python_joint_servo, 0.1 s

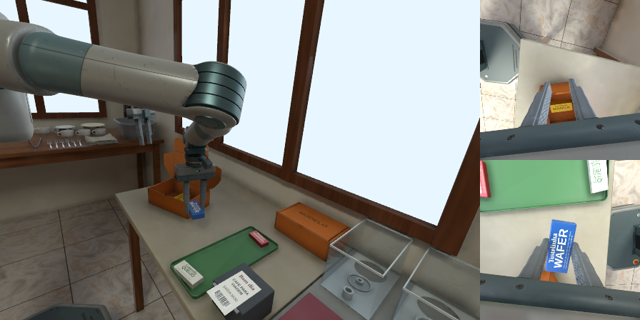R joints 84 53 -113 115 73 -66 -5, 501 -299 131, 0 0 -100, -95 32 0, 44. L joints 100 45 -115 114 91 -63 -7, 558 201 257, 3 -14 -99, 96 27 0, 35. Torso joints 825. Base. Camera 72 -896 556, 70 64 -31, 69 -72 7
right.servo_j([1.458, 0.928, -1.979, 2.014, 1.274, -1.159, -0.087])
right.gripper.move(0.044)
left.servo_j([1.749, 0.778, -2.003, 1.986, 1.585, -1.096, -0.123])
left.gripper.move(0.035)
torso.move(0.825)
base.move(0.000, 0.000, 0.000)

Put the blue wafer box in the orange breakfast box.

right.servo_j([1.426, 0.795, -1.927, 1.978, 1.279, -1.198, 0.182])
right.gripper.move(0.042)
